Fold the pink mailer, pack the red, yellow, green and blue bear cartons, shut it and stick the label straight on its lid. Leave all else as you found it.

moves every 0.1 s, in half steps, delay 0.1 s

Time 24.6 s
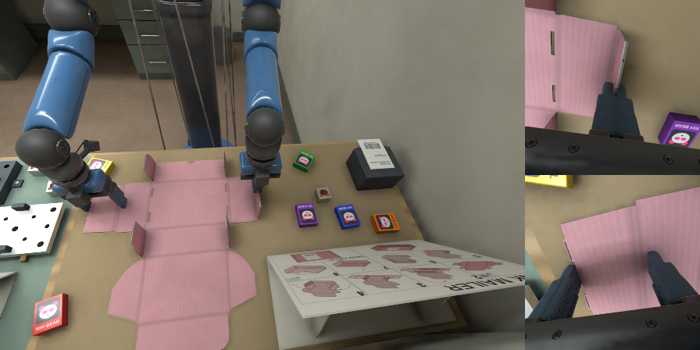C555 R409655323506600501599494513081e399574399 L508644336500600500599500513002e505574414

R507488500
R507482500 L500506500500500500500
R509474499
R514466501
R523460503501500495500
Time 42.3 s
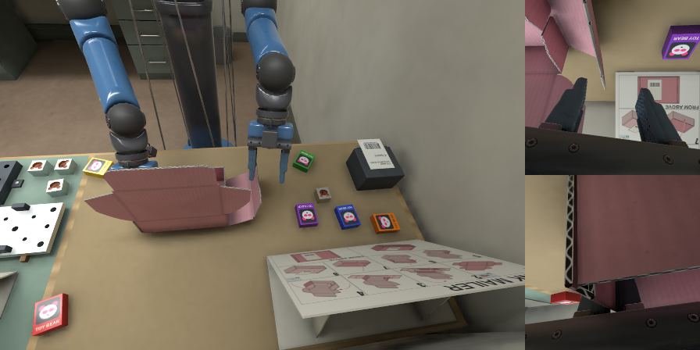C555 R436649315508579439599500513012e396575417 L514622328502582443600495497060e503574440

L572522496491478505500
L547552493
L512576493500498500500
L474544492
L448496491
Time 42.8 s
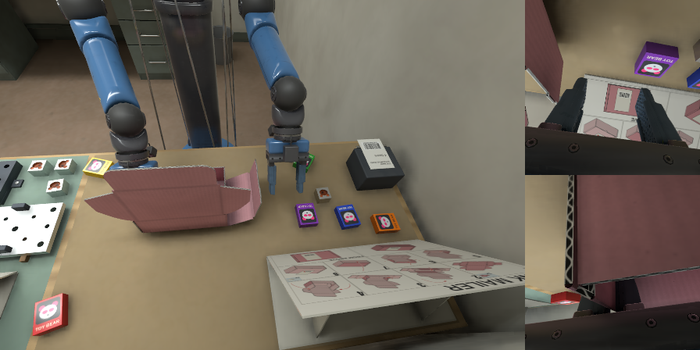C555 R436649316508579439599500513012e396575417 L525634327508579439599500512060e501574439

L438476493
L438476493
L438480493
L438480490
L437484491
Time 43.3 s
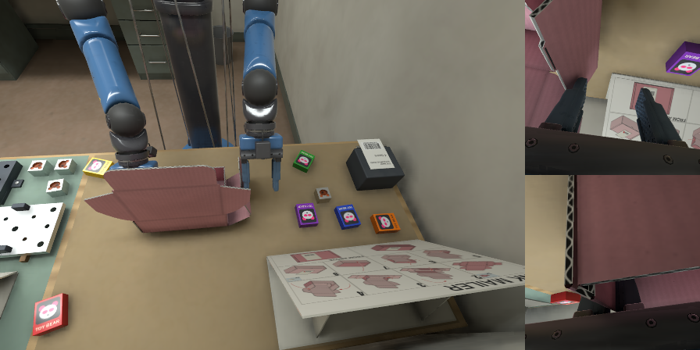C555 R436649316508579439599500513012e396575417 L508628325508579439599500513060e504574440

L436486490
L434496491
L437506491
L444524492
L454542493
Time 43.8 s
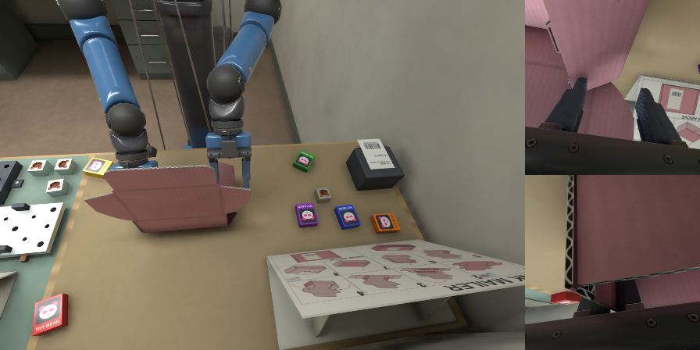C555 R436649316508579439599500513012e396575417 L491627323508579439599499513060e506575436

L470554497
L485562498
L496566500
L503564501
L511552503
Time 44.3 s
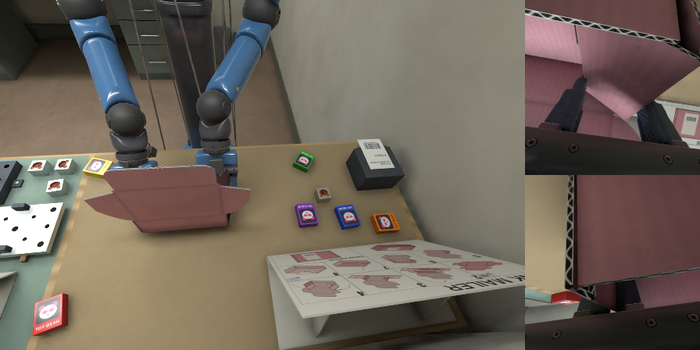C555 R436649316508579439599500513012e396575417 L484642321507578438599501512060e505575431

L517544506502500499460
L512518500500500500460
L504506500502500499460
hold
hold
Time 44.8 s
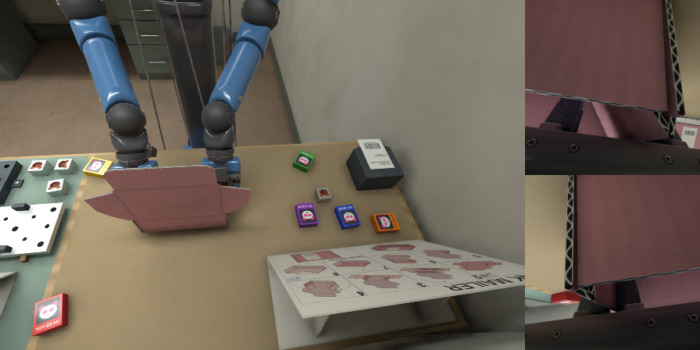C555 R436649316508579439599500513012e396575417 L486649322508579439599500512056e504575429

L504502500498500501460
L504502500497500499465
hold
hold
hold
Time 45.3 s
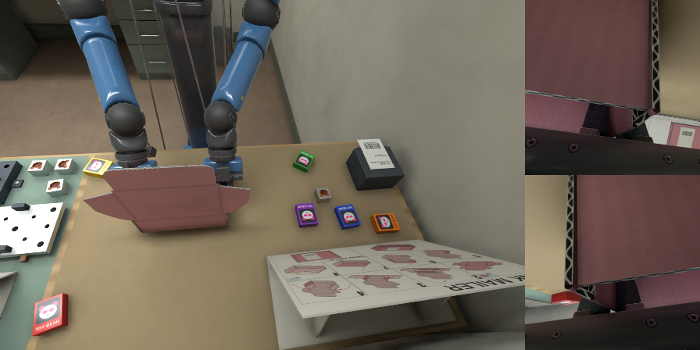C555 R436649316508579439599500513012e396575417 L488649322507579439599500513014e505575430

hold
hold
hold
hold
hold
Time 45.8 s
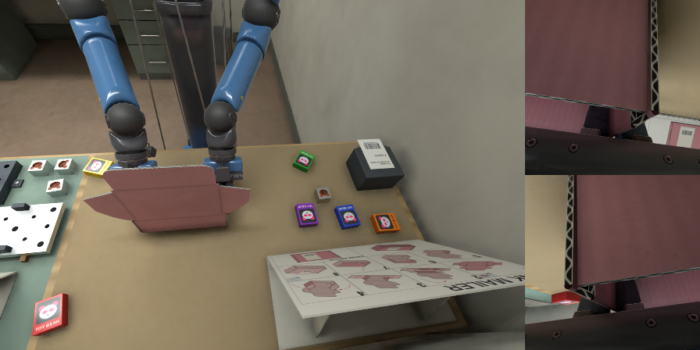C555 R436649316508579439599500513012e396575417 L488649322508579439599500513013e505575430

hold
hold
hold
hold
hold
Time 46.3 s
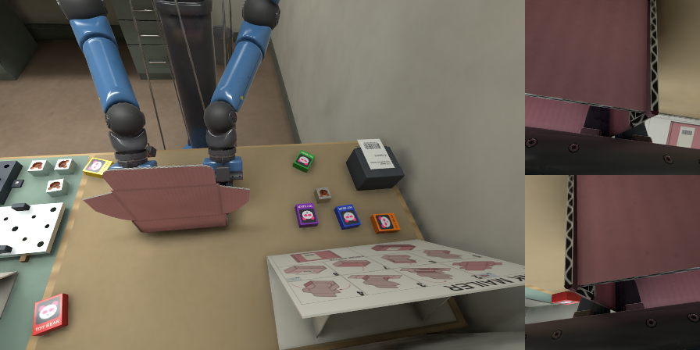C555 R436649316508579439599500513012e396575417 L488649322508579439599500513013e505575430

hold
hold
R501510497500502504507 L499510494500502496507
R500518496501504509500 L504518491502502492500
R499528494 L504528491
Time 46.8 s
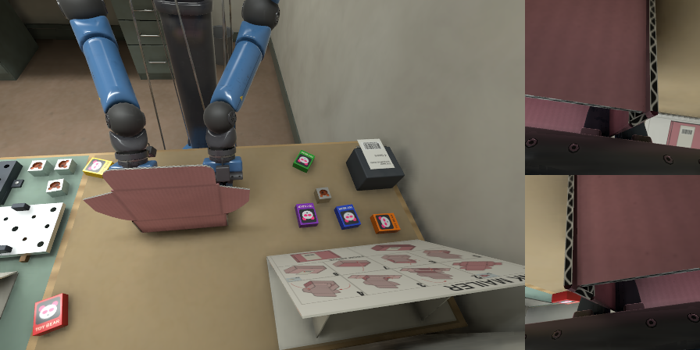C555 R436649316507579439599501513013e396575417 L488649322509579439599499512013e504575430

R497538495 L505536492501502495507
R495544496 L508540493
R496542493499502505507 L508542493
L507540491
R495536491
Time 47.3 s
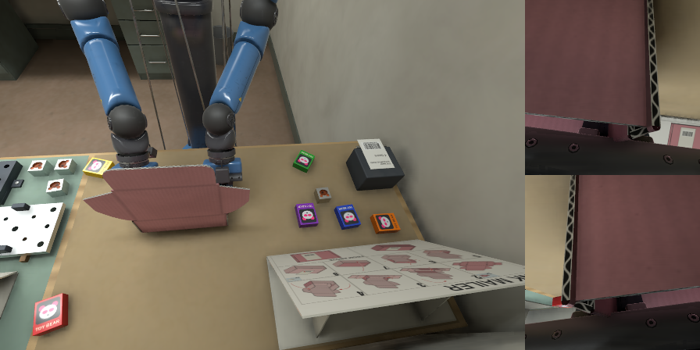C555 R436651316506580441599502513014e397575414 L488651323509580441599497512014e504575427

hold
hold
R495534491493502504492 L510536489495500496492
R494534490
R492534491493502511500 L513536490497500490500
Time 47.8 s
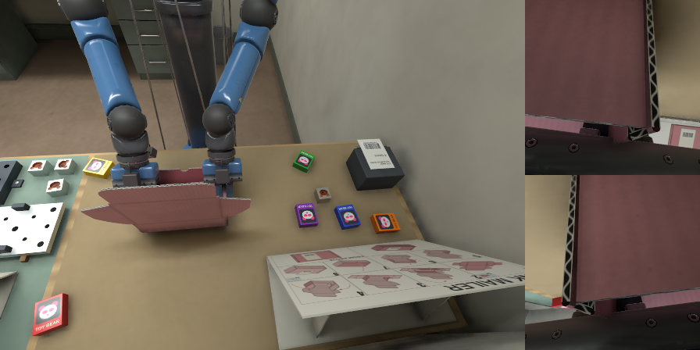C555 R436651316506581441599502513014e398575414 L488651323509580441599497512014e504575427

R489534490491502517500 L515536491497502483500
R487534489491504520500 L518536491498500478500
R484534489490504527500 L520536490498500473500
R482534490490504527500 L523536491499498470500
R484534489490504527494 L525536492499498470500
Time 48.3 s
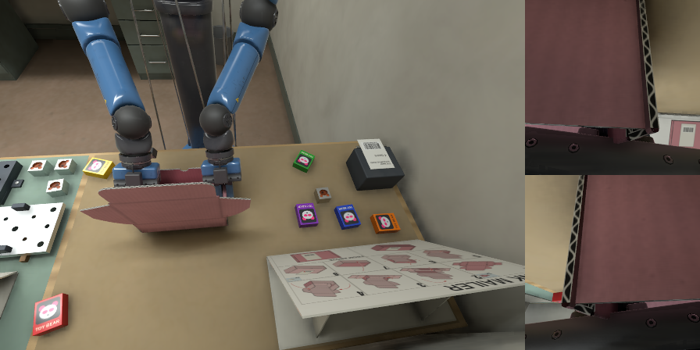C555 R435651316500580440598511514016e398575414 L489651323514580441599490510016e503575426

hold
R485536490 L524536493498494480493
R485536490493506516500
R484536493 L523536496497492483500
hold
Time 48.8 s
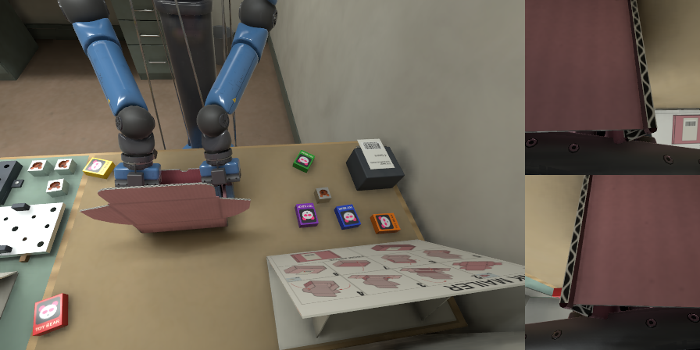C555 R435651316497579439598515515018e398575413 L489651322516579441599485508018e503575425

hold
hold
R483536491493508516507 L520536495497492483507
hold
R483536491493508511507 L522536494496492486507
